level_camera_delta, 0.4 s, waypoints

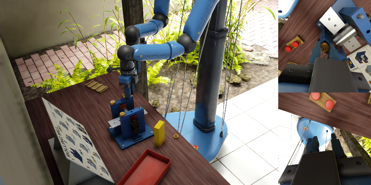R -78 814 1316, 0 100 0, -86 0 52, 35. L -100 797 1067, 0 100 0, -44 -1 -90, 22. Base. Camera 1778, -4 60 80, 100 7 0

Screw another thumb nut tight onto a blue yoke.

R500500500 L500500500499603500494
